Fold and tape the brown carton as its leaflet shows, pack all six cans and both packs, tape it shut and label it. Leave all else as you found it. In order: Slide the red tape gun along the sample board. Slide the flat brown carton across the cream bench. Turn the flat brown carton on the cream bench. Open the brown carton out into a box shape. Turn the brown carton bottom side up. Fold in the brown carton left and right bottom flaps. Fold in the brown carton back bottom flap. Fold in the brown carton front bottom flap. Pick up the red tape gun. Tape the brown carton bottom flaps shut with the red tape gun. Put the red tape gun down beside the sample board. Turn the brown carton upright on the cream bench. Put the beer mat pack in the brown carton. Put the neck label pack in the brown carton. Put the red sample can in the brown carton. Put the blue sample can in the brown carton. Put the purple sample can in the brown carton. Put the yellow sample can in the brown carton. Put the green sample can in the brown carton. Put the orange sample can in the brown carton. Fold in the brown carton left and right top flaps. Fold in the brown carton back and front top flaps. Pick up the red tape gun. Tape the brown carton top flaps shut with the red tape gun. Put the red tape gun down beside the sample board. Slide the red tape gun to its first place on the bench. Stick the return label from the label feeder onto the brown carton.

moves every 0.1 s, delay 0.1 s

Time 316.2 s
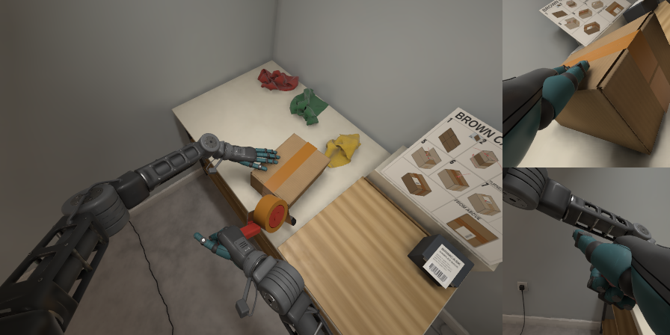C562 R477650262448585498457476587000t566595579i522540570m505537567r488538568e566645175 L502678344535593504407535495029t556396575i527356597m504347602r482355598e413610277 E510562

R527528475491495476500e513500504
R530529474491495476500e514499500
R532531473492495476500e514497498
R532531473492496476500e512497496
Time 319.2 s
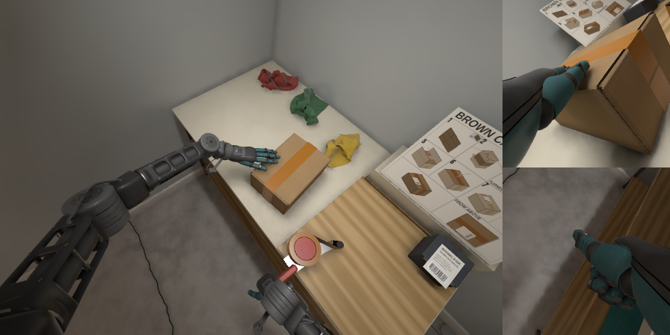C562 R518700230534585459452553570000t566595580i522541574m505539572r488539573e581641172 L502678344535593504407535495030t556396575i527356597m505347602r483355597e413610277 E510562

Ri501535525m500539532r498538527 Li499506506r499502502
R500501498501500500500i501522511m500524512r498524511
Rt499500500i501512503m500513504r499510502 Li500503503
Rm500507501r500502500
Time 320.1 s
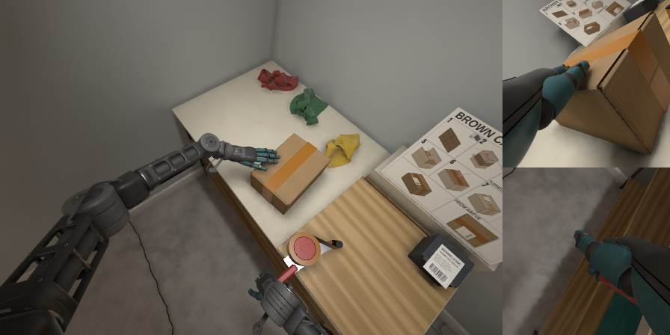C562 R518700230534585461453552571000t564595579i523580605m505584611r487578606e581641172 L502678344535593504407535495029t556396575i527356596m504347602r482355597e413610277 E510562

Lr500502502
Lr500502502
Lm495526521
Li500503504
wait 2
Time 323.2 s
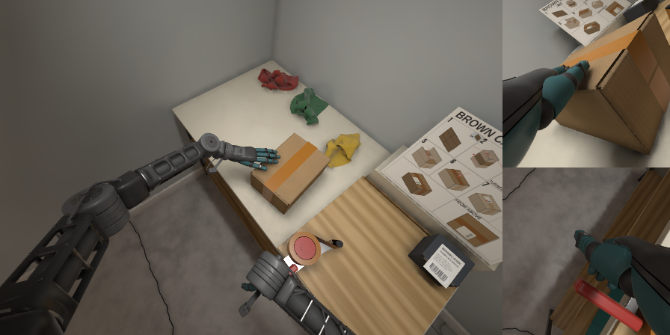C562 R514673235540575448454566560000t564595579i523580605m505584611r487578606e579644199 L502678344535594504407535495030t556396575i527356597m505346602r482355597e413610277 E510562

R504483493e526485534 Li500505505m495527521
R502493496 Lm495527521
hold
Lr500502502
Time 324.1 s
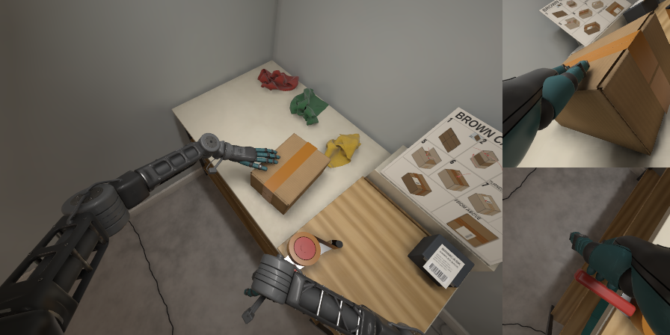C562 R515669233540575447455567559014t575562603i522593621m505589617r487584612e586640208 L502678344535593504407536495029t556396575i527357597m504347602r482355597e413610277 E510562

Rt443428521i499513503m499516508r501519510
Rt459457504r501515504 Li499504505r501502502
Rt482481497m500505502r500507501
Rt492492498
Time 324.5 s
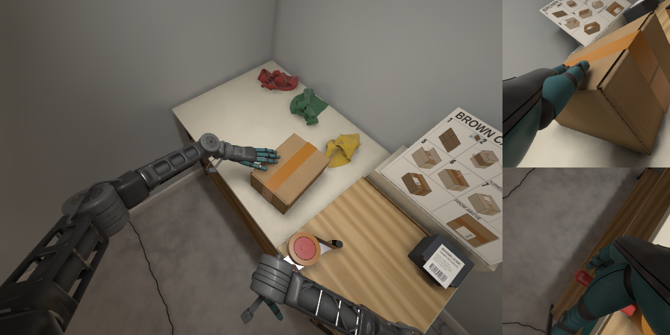C562 R515669233541574447455567559096t522493625i521606624m504605625r488605622e586640208 L502678344535593504407535495029t556396575i527357597m504347602r482356597e413610277 E510562

Rt494497499 Li500504504r500502503
hold
R501500499501500501500t498505501i500492501m500494499r500494500 L496515497m494526520
R506499504506500505500t499512501i500484501m500488499r500488500 L496506497r500502502
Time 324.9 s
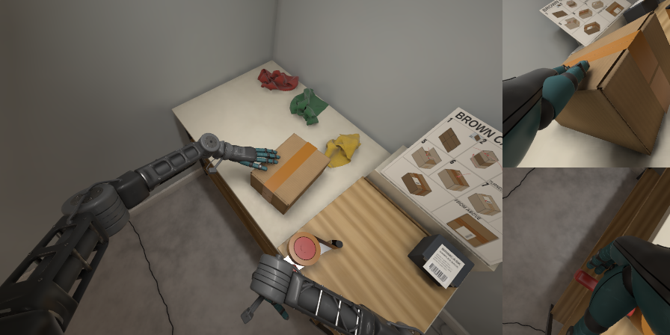C562 R515669234540575447455566560096t515489623i521604625m504605625r487605622e586640208 L502678344535593504407535495029t556396575i527357597m504347602r482355598e413610277 E510562

R513498509513500510500t500512501i500485501m500488500r500489500 L496496498r500501502
R519498513519501514500t500512500i500488500m500487500r500489500 L492485502
R520501515521501516500t500511500i500495500m500487501r500489500 L486477506i500499500m497522516r500499499
R518507516520501516500t500511500i500495500m500488500r500489500 L474474513i500497497m499517511r500499498
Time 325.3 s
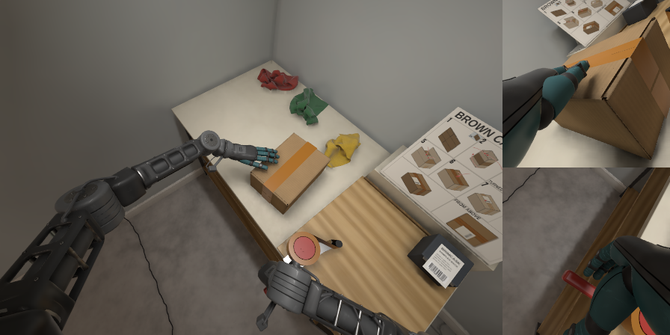C562 R520668239528589463447546571071t515503624i521587625m504591625r487592622e602633199 L500672344531595503405531495021t556396575i527360601m500360614r482356599e408605279 E510562

R516514516519501514500t500505500i500495500m500495500r500496500 L466474518i500497497m499504503r500498498e485480505
R516516513517501512500t500504500m500497500r500496500 L460474524i500498497m503485490e486482504
R516515510516500511500t500503500 L458476525m504478483e489485503
R514513507514500510500t500513499i500493500m500495500 L462481522m505481484r500500499e493489502
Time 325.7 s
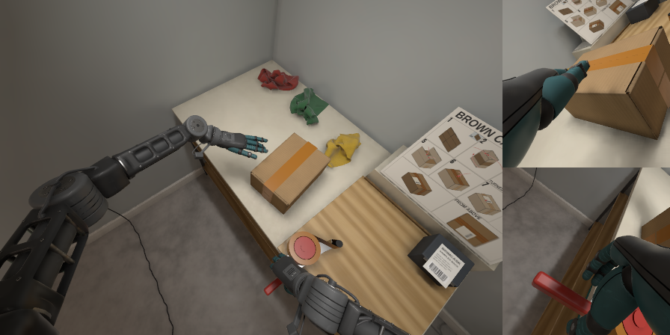C562 R526673245510599487441517579056t515511624i521582625m504582625r488584622e617620187 L486662352528596502404528494021t556396575i526359600m501362616r482354597e403598280 E510562

R512512506511500508500t500503500i500497500m500498500 L469485517r500499498
R506508504506500505500t500498500i500501500m500501500 L482492510i500498497m501496496r500500499
Rm500502500 Lr500501501
R500501500
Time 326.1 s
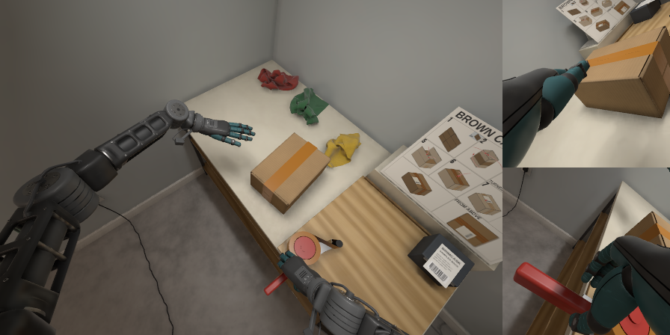C562 R530677248501600500440501580050t515515624i521580625m504581625r488582622e622613183 L476657357528596502404528494028t556396575i526359600m504347603r482354596e402596281 E510562

hold
L500500500
hold
R500501501
R501501501 L500500501
hold
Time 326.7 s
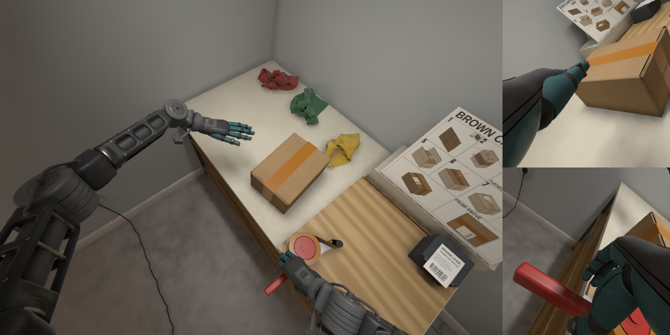C562 R530677248501600499440501580053t515513624i521581625m504581625r488582622e621614183 L476657357528596502404528494028t556396575i526359600m504347602r482356598e402596281 E510562

hold
hold
R500505500
R500511500
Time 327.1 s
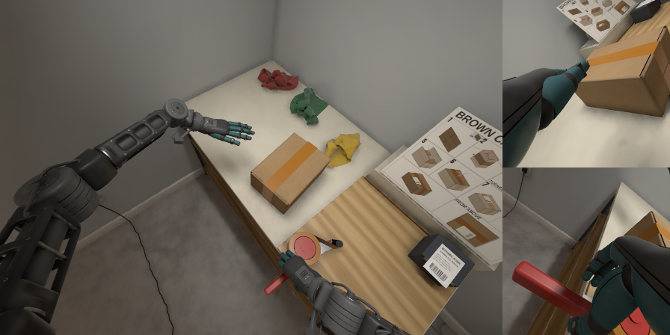C562 R530678248501600499440501580053t515513624i521581625m504581625r488582622e621614183 L476656358528596502404528494028t556396575i526359600m504347602r482356598e402596281 E510562

R500516499
R500518499
R500518500 L500500500
R500517500
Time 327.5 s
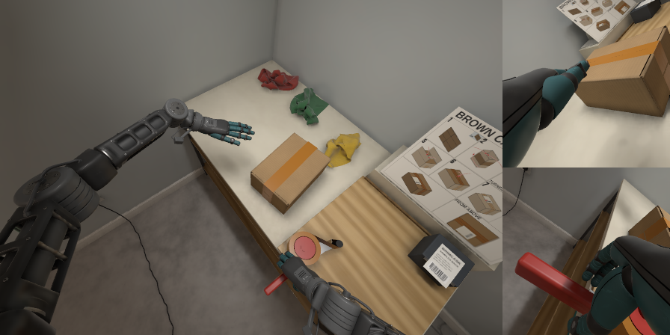C562 R530685248501600499440501580053t515513624i521581625m504581625r488582622e620616182 L476657358528596502404528494028t556396575i526359600m504347602r482356598e402596281 E510562

R499514500
R500511500
R500506500
hold
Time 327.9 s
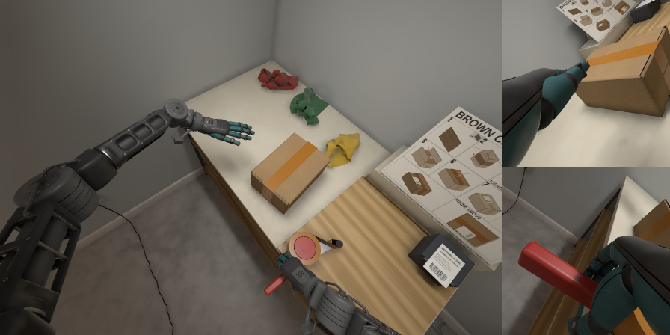C562 R530689248501600499440501580053t515513624i521581625m504581625r488582622e619617181 L476656358528596502404528494028t556396575i526359600m504347602r482356598e402596281 E510562

hold
Rt500507500i500494500m500494500r500494500
Rt500513500i500488500m500488500r500488500
Ri500488500m500488500r500488500
Rt500511500i500488500m500488500r500487500
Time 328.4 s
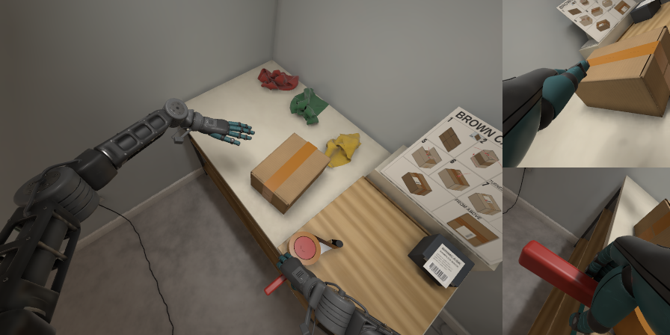C562 R530689248501600499440501580033t515523625i521571625m504571625r488572622e619617181 L476656358528596502404528494028t556396575i526359600m504347602r482356598e402596281 E510562

Rt500510500i500488500m500488500r500488500
Rt500509500i500494500m500495500r500494500
Rt500501499i500499499m500500499r500496499
Rt501514495i500494497m500498498r500496499
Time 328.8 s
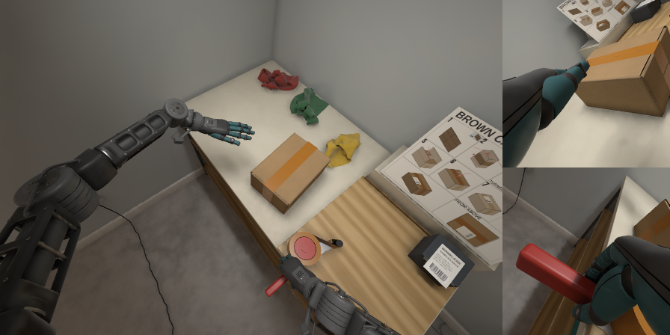C562 R530689248501600499440501580019t515529625i521563626m504564626r487563622e619617181 L476656358528596502404528494028t556396575i526359600m504347602r482356598e402596281 E510562

Rt503525489i499486494m500494496r500495498
Rt504530486i499483493m500492496r501494498
Rt503529487
Rt503531487i499481494m501490497
hold
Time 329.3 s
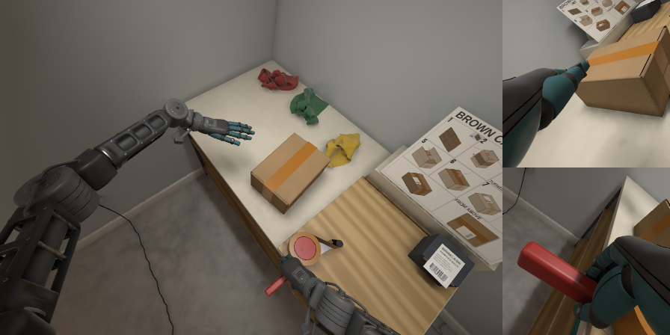C562 R530689248501600500440501580016t515531623i521562625m504563624r488563622e619617182 L476656358528596502404528494028t556396575i526359600m504347602r482356598e402596281 E510562

hold
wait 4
R501499500
hold
hold
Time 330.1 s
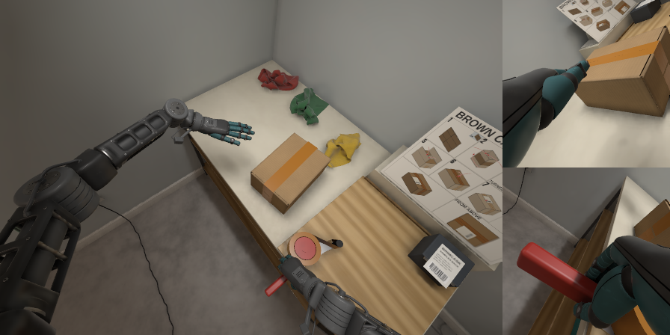C562 R530689248500600499440501580016t515531624i520562625m505563625r488563622e619617182 L476656358528596502404528494028t556396575i526359600m504347602r482356598e402596281 E510562

hold
R505498503
R510496507
R518496512
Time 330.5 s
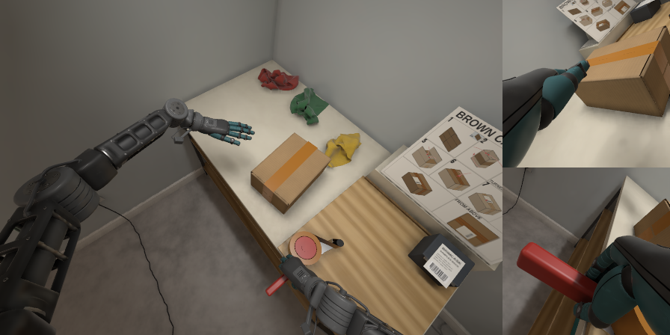C562 R532688249501600499440501580016t515531624i520562625m505562625r488562622e620616182 L476657358528596502404528494028t556396575i526359600m504347602r482356598e402596281 E510562

R523496516
R528497519
R531498521t503530487i500482493m500491496
R532499522
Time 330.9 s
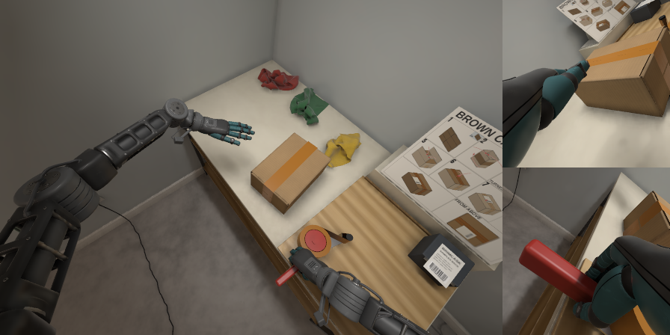C562 R542687256500600499440501580016t516531624i520562625m505563625r488562622e625609185 L476657358528596502404528494028t556396575i526359600m504347602r482356598e402596281 E510562

R532499522
R532500522t502529488
R532500521500499500500
R532499521
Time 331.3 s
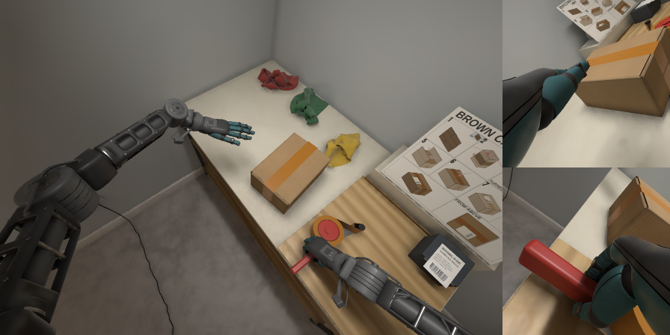C562 R555687265500600499440501580016t516531624i521562625m504562625r488562622e629602189 L476657358528596502404528494028t556396575i526359600m504347602r482356598e402596281 E510562

R532499522
R532500522
R532500521
R532499521
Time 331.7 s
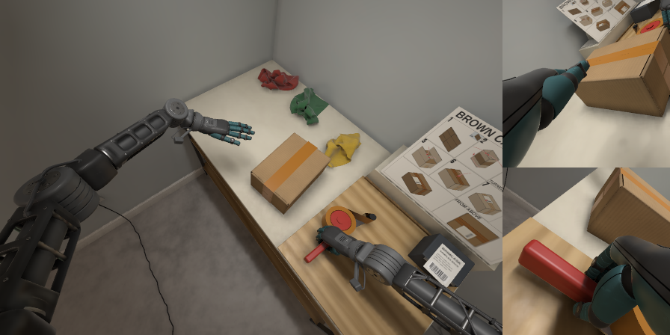C562 R568687274500600499439501579016t516531624i521562625m504562625r488562622e631597192 L476657358528596502404528494028t556396575i526359600m504347602r482356598e402596281 E510562

R531499521
R531499522501499500500
R530500520
R526501518
